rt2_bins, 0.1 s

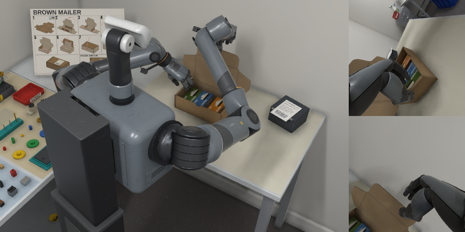R 671 123 1102, 22 12 -97, 91 32 25, 32, tips 17 23 124, 26 71 125, 6 70 125, -13 40 67. L 568 236 895, 41 7 -91, -18 98 0, 29, tips 17 -24 124, 26 -70 124, 6 -70 125, -13 -40 66. Base. Camera -531 -719 2035, 55 50 -67, 69 -73 2

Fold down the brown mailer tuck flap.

0 130 128 127 129 130 123 171 128 128 128 128 128 128 128 128 128 128 128 128 128 128 128 128 128 128 177 128 128 128 128 128 128 128 128 128 128 128 128 128 128 128
